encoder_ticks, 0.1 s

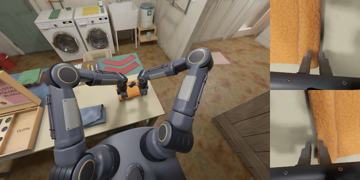R joints 26 49 34 108 -65 51 -39, 444 -194 854, 0 1 -100, 100 0 0, 16. L joints -18 62 17 90 -45 50 -27, 450 -47 863, 0 0 -100, -100 0 0, 16. Torso joints 554. Base. Head -16 56. Camera 42 -21 1556, 54 -16 -83, -28 -96 0
2347,2604,2436,3278,1304,2624,1606,16,1839,2750,2244,3068,1541,2618,1745,16,554,0,0,2048,1864,2681

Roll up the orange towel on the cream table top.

2345,2611,2437,3261,1309,2631,1595,16,1843,2760,2241,3053,1539,2618,1736,16,554,0,0,2048,1864,2681
